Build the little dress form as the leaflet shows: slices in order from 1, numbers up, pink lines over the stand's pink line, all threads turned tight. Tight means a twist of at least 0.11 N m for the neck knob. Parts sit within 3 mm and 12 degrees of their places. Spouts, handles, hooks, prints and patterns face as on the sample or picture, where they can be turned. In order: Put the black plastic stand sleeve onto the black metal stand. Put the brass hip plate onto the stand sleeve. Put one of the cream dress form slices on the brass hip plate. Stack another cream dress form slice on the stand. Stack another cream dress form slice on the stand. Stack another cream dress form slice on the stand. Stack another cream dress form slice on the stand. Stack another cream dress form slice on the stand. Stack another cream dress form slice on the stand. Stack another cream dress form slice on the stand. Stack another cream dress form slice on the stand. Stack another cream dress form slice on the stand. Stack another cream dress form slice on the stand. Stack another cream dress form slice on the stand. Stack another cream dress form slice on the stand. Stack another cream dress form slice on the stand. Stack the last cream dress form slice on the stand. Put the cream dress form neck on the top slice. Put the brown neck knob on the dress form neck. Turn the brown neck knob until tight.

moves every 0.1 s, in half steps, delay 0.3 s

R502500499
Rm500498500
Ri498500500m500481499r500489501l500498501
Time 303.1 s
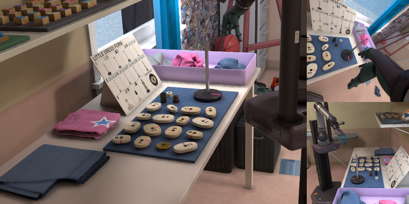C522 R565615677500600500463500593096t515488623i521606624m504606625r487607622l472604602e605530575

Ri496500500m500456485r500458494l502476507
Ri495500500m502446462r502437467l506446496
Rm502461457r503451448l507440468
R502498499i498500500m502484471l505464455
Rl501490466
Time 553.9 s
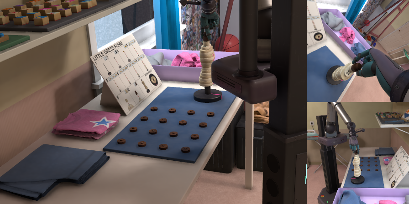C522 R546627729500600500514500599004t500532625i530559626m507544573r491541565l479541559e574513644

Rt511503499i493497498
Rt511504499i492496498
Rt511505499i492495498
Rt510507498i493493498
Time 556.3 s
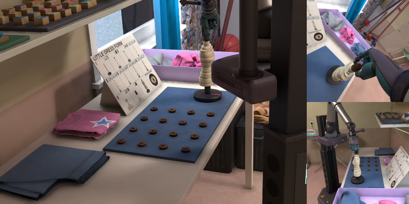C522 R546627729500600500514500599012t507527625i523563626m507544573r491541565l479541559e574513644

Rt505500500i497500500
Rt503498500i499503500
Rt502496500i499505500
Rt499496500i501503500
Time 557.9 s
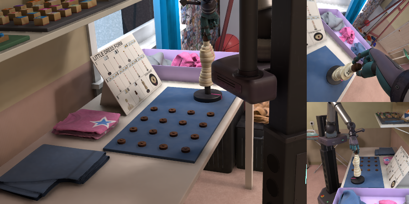C522 R546627729500600500514500599005t501531625i529559626m507544573r491541565l479541559e574513644

Rt510504499i493496498
Rt510505499i493495498
Rt509506499i494494498
Rt508507498
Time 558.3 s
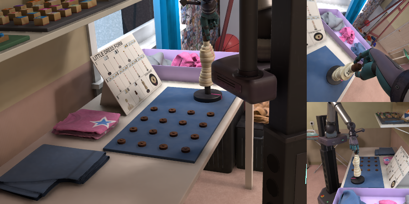C522 R546627729500600500514500599012t507527625i524563626m507544573r491541565l479541559e574513644

Rt503499500i499501500
Rt501496500i500504500
Ri501504500
Rt495498499i505502499
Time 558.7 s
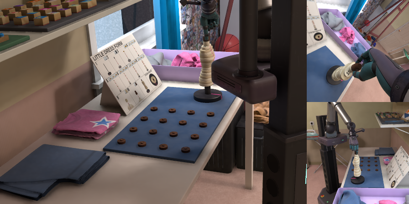C522 R546627729500600500514500599015t513525625i517566626m507544573r491541565l479541559e574513644

R502500499t489502500i510498500
Rt485506500i513494500
Rt488507500i511493500
Rt496508499i504493499
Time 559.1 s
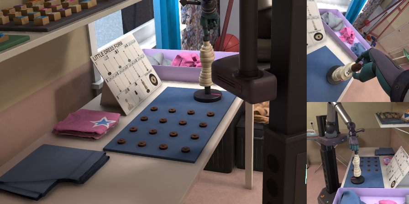C522 R546627729500600500514500599019t508522625i523568626m507544573r491541565l479541559e574513644

Rt503509500i497492499
Rt507509499i494491498
Rt507505500
Rt507504500
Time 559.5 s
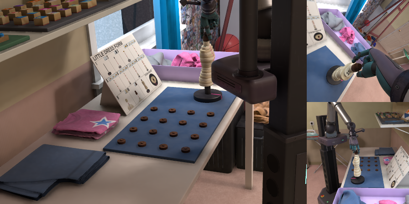C522 R546627729500600500514500599006t498531625i532559625m507544573r491541565l479541559e574513644

Ri497495499
Ri496495499
Rt507504500
Ri496495498
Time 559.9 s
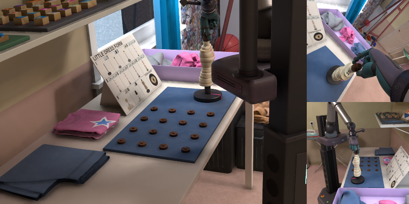C522 R546627729500600500514500599005t500531625i530559626m507544573r491541565l479541559e574513644

hold
Ri496495498
hold
Rt505506499
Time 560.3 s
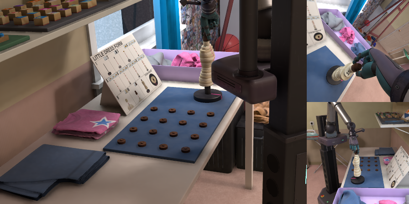C522 R546627729500600500514500599007t502530625i528560626m507544573r491541565l479541559e574513644

Rt502503500i500497499
Rt499498500i503502500
Rt498496500i503504500
Rt501495500i500505500
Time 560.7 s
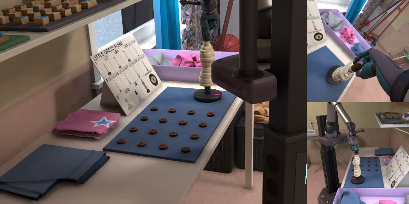C522 R546627729500600500514500599008t502529625i527561626m507544573r491541565l479541559e574513644

Rt507494500i494506500
Rt512494500i489505500
Rt512496500i488503500
Rt499501500i501500500
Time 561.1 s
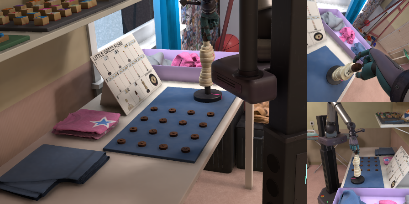C522 R546627729500600500514500599016t503524625i527567626m507544573r491541565l479541559e574513644

Rt501501500i497502500m500500501r500500501l500499500
Rt503501499
Rl500499501
Rt502507499i497494499
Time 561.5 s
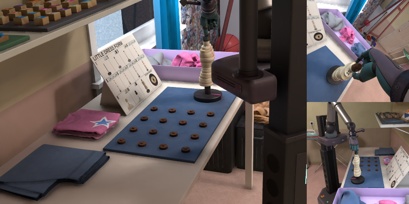C522 R546627729500600500514500599020t510522625i520570626m507544573r491541565l479540559e574513644

Rt501505500i499493499
Rt500501500i500494499
Rt500501500i500498500
Rt501506499i501495499m500499499r500500499l501500499
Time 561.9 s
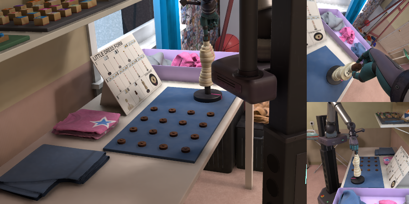C522 R546627729500600500514500599016t515525624i515567625m507544574r491541566l478539560e574513644

Rt501508499i501494499m500500497r499500497l501500497
Ri501493498m500500497
Rm500500497r500500497l500500497
Rm500500497r500500497
Rm500500497l500500498
Rm500500497r500501497l500501498
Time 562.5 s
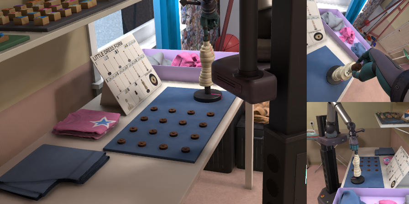C522 R546627729500600500514500599015t515525625i515566625m507544571r490541563l479539557e574513644

hold
hold
hold
hold
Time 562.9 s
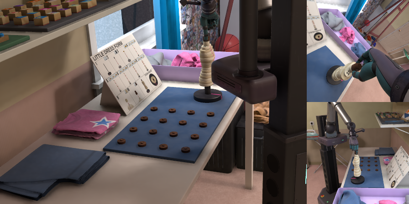C522 R546627729500600500514500599015t515525625i515566625m507544567r490541559l478540554e574513644

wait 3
Rm500501499r500501499l500501499
hold
hold
Rt500504499i500497499m500500502r500499501l500499501
Rt500496500i500504500m500499503r500499502l500499502
Rt499495500i502504500m500499503r500499503l500499503
Rt493497500i507502500m500500503r500500503
Rt487502500i513498500l501500502
Rt484507500i515493500m500500502r500500502
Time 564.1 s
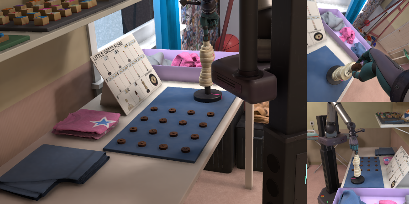C522 R546627729500600500514500599018t515523625i515568625m507544568r490541560l478540554e574513644

Rt488509500i510492500
Rt496509500i503492500m500500501l500500501
Rt504509500i497492499m500500501r500500501
Rt507509500i494492498l500500501
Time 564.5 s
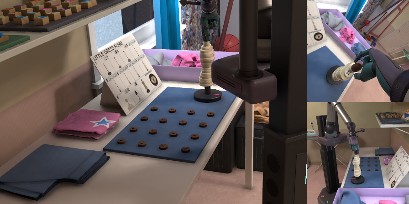C522 R546627729500600500514500599015t499525625i531565625m507544571r490541563l479540557e574513644

Rt507505500m500500501r500500501
Rt507503500i496496499l500500501
Rt508503499i495496498
Rt510503499i494497498
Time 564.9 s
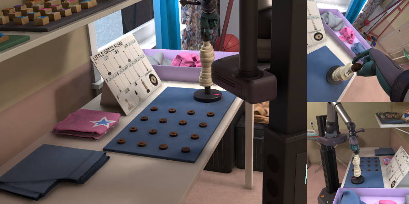C522 R546627729500600500514500599004t499533625i530558625m507544572r490541564l478540558e574513644

Rt511503499i493497498m500501501
Rt511504499i492496498r500500501
Rt511505499i492495498
Rt511506498i494494498
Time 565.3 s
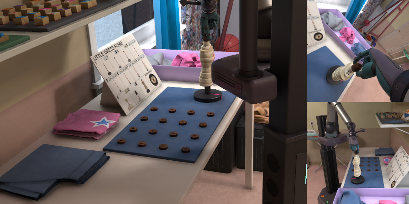C522 R546627729500600500514500599009t503529625i526562625m507544572r490541564l478540558e574513644

hold
Rt504499500i498501500
Rt502496500i498504500
Rt501496500i499505500
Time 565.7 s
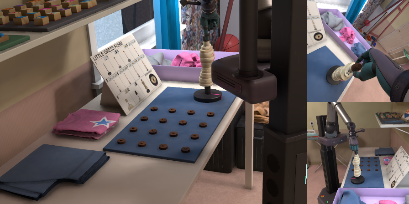C522 R546627729500600500514500599015t514525625i516565625m507545573r490541565l478540558e574513644

Rt496497500i503503500
Rt488501500i511500500
Rt483506500i516495500
Rt484509500i514492500
